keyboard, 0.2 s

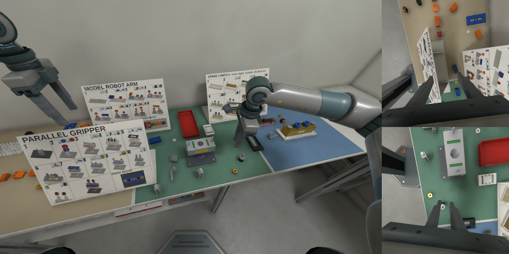R 206 482 370, 0 100 0, 6 0 100, 26. L -437 313 365, 0 100 0, -21 0 98, 76. Base. Head 0 46. Camera 620, 0 72 69, 100 0 0

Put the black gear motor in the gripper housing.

R> d22 f14 s5 e3
